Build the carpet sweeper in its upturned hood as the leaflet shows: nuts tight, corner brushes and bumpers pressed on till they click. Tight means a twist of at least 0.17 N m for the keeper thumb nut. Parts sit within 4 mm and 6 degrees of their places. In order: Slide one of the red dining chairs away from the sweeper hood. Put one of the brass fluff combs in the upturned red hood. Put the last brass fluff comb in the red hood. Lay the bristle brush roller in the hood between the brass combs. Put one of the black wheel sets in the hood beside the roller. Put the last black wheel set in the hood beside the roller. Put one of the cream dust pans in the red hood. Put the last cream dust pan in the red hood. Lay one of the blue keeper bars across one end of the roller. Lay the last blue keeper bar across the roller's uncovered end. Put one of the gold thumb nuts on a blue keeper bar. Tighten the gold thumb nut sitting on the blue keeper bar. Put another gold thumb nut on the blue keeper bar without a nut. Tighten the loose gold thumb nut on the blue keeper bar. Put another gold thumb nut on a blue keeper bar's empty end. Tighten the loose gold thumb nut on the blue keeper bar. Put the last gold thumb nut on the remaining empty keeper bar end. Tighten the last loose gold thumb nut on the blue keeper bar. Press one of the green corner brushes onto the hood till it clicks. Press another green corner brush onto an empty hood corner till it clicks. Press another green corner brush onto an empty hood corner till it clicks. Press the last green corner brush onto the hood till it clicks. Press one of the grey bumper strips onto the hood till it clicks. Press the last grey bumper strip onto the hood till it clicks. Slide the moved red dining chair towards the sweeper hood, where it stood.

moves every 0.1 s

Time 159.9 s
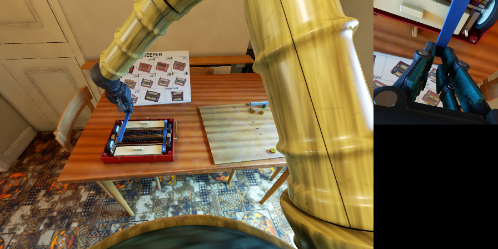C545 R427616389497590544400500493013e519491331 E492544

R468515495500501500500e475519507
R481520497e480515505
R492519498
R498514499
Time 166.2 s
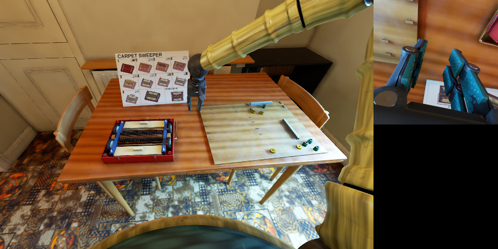C545 R510624406498598521400499499038e594501337 E492544

R552502510496501499504e540513490
R553502509496501499500e538513489
R553502509497501499500e537514489
R553503510497501499500
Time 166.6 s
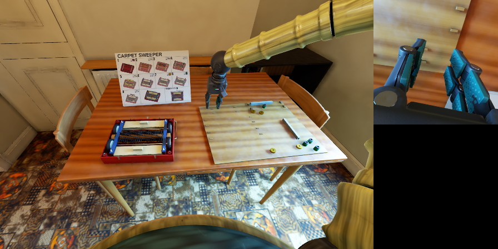C545 R534625411499599515400499500042e612507332 E492544

R552503510496501500503
R552503509496501500500e531516488
R553502510496501499500e530517489
R553502510496501499500e527516489
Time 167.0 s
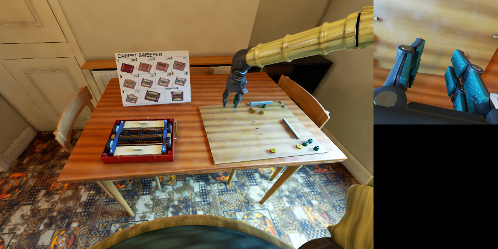C545 R557626416499600509400499502045e626515327 E492544

R552502509496500499504e523514489
R552503509497501499500e521514490
R552503510497501499500e520514490
R547506508497501499500e515514494
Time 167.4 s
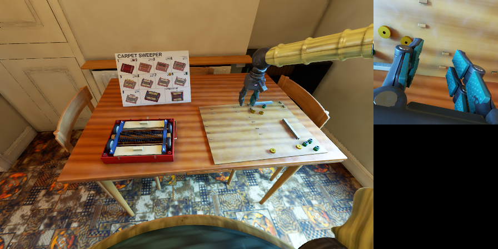C545 R580627420499600504400499502049e637521322 E492544

R540509507497501499500e511513497
R527510505498500499500
R513509502499500499500
R504506500
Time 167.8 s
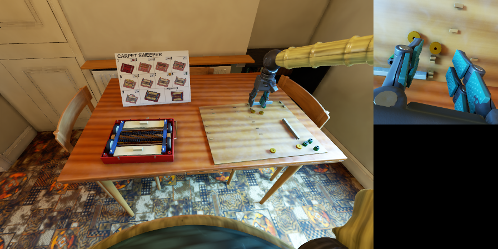C545 R593631423500600500400500503049e640526322 E492544

hold
R499500500500500500500
hold
hold
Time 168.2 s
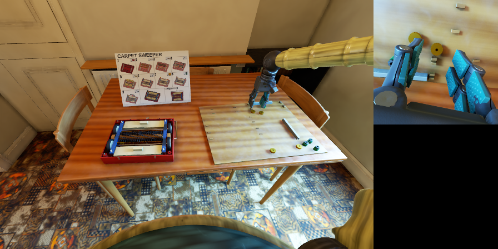C545 R593632423500600500400500503049e640526322 E492544

hold
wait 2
R498499500
hold
hold
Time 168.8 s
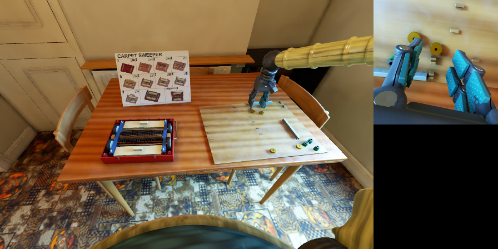C545 R593632423500600500400500503049e640526322 E492544

hold
R500504499500500500496
R499510499500500500487
R499516499
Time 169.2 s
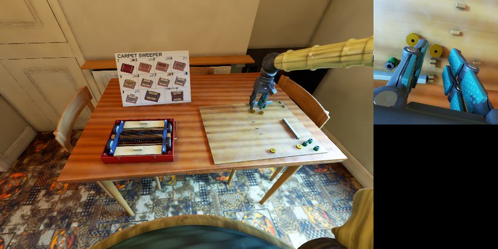C545 R593635423500600500400500503036e639527323 E492544

R499518500
R499516500e500508505
R499514500
R499511499
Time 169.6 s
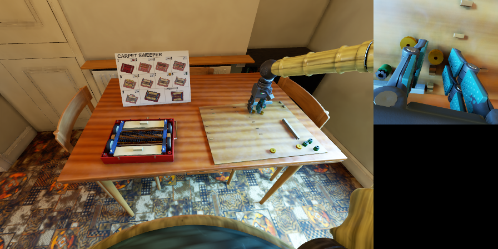C545 R593643423500600500400500503036e639530325 E492544

R499508499
R499504499
R500501500
hold
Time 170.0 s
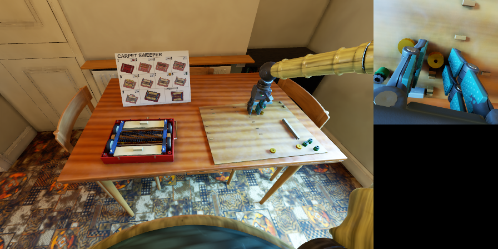C545 R593644423500600500400500503036e639530326 E492544

R499499500500500500464
hold
hold
hold
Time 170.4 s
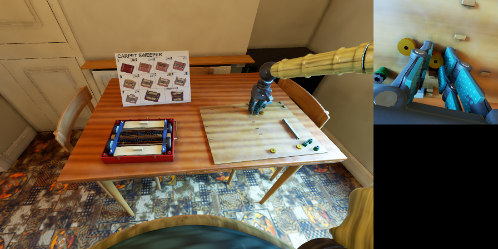C545 R593644423500600500400500503020e638530326 E492544

hold
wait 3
R499492499500501500500
R497483499500502500500
R486475496500505499500e497487495
